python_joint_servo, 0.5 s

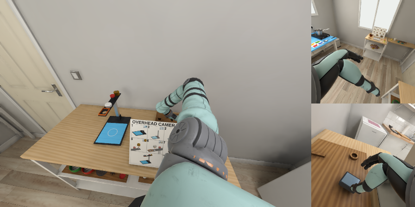R joints 38 89 -90 81 113 -90 -141, 177 -653 108, 0 -34 -94, -100 2 0, 57, tips 12 5 104, 18 74 106, 4 74 105. L joints 10 144 11 121 -97 56 -58, 433 301 602, 64 -40 -65, -43 -89 13, 81, tips 13 10 103, 18 -89 104, 3 -89 105. Torso joints 426. Base. Head -60 37. Camera 37 -77 723, 40 -69 -60, -87 -50 0
right.servo_j([0.664, 1.558, -1.571, 1.419, 1.965, -1.565, -2.466])
right.gripper.move(0.057)
right.move_thumb(0.012, 0.005, 0.104)
right.move_index(0.018, 0.074, 0.106)
right.move_middle(0.004, 0.074, 0.105)
left.servo_j([0.174, 2.510, 0.191, 2.105, -1.697, 0.982, -1.016])
left.gripper.move(0.081)
left.move_thumb(0.013, 0.010, 0.103)
left.move_index(0.018, -0.089, 0.104)
left.move_middle(0.003, -0.089, 0.105)
torso.move(0.426)
base.move(0.000, 0.000, 0.000)
head.move(-1.049, 0.646)

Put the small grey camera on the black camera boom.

right.servo_j([0.605, 1.441, -1.564, 1.266, 1.937, -1.495, -2.528])
right.move_thumb(0.012, 0.004, 0.104)
right.move_middle(0.004, 0.074, 0.106)
